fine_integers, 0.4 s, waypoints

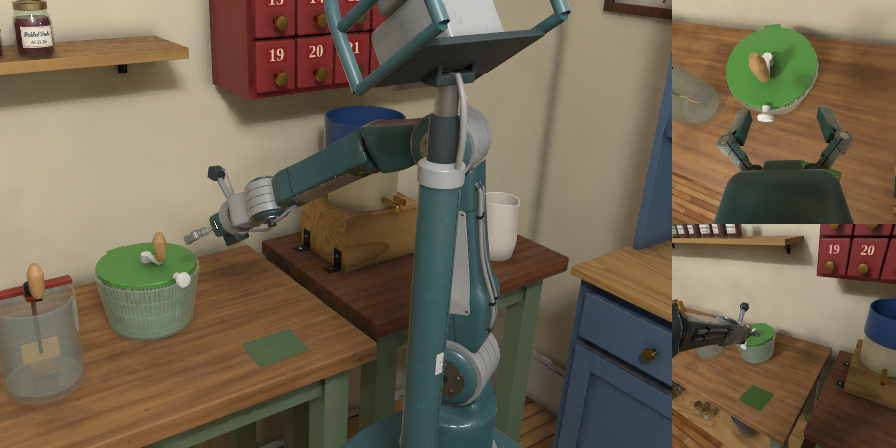R 511 200 219, 79 24 -57, 25 -97 -7, 70. Camera -650 763 786, 73 -56 -39, -60 -80 2
51143,20019,21864,-26176,-2846,-13582,6983

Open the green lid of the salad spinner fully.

47180,23674,17143,-27917,-3055,-11979,6985
